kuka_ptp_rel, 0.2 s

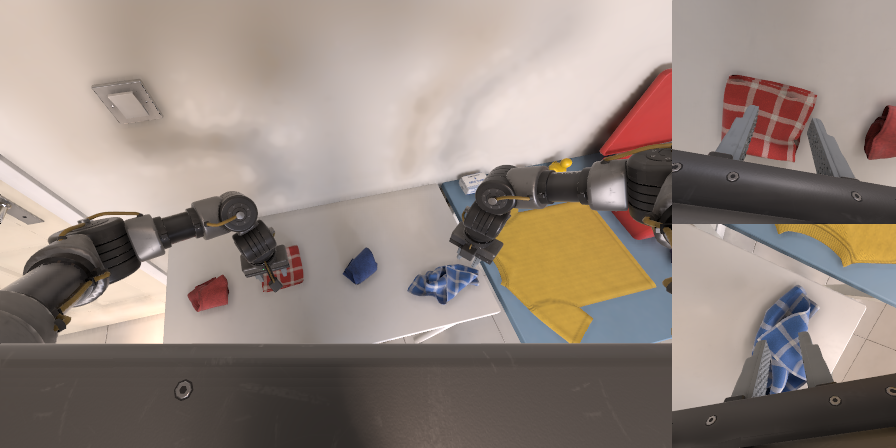R joints 70 37 -119 87 -58 -19 3, 442 -366 866, -4 -18 -98, -66 -73 16, 32. L joints 44 25 -79 88 -75 -40 -22, 405 176 842, 0 0 -100, -26 96 0, 54. Torso joints 942. Base. Head 0 60. Camera 117 0 1621, 50 0 -87, 0 -100 0

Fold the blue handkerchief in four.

R: PTP_REL {A1 0.83, A2 -4.33, A3 -2.43, A4 -0.58, A5 -2.45, A6 -0.69, A7 -0.11}
R: GRIP(31.0)
L: PTP_REL {A1 -0.05, A2 0.00, A3 -0.02, A4 -0.10, A5 0.15, A6 -0.01, A7 -0.15}
